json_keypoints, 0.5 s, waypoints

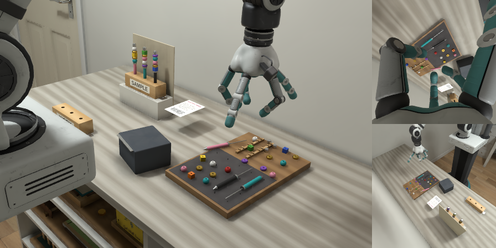R 566 -104 252, 0 0 -100, 3 100 0, 42, tips 0 -36 138, 113 -36 129, 15 21 133, -15 21 133, -113 -36 129. Base. Camera -111 -565 622, 64 62 -46, 71 -70 3
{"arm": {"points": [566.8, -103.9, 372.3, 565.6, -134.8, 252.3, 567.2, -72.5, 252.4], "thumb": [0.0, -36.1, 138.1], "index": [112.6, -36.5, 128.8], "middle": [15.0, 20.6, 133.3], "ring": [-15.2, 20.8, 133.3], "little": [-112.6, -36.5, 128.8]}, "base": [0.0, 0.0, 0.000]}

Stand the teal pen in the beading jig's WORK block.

{"arm": {"points": [569.7, -116.0, 365.3, 569.1, -135.6, 245.4, 570.0, -96.7, 245.3], "thumb": [0.0, -21.5, 132.4], "index": [112.7, -36.4, 128.7], "middle": [9.0, 12.1, 132.6], "ring": [-8.5, 12.0, 132.7], "little": [-112.7, -36.4, 128.7]}}
